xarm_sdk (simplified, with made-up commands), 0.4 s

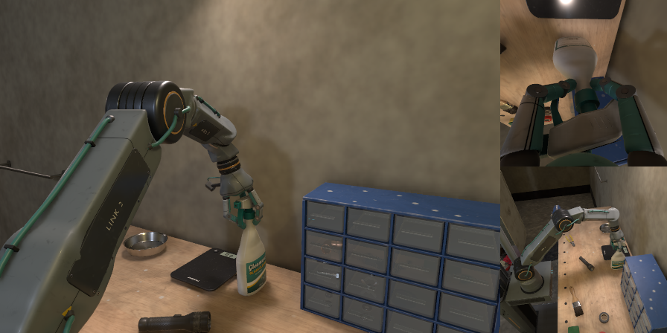R 691 109 1084, 20 -25 -95, 84 -46 29, 23, tips 0 -21 146, 17 10 147, -16 9 146. Camera -32 -344 1411, 83 52 -20, 53 -85 -1
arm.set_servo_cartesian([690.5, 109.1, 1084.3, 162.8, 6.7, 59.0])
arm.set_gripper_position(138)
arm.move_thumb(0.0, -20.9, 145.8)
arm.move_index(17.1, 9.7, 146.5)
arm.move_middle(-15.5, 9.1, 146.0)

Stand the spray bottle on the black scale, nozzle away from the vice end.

arm.set_servo_cartesian([689.8, 109.2, 1136.1, 162.6, 6.6, 58.9])
arm.set_gripper_position(50)
arm.move_thumb(0.0, 2.2, 133.6)
arm.move_index(-12.0, -6.9, 126.3)
arm.move_middle(11.2, -6.4, 126.9)
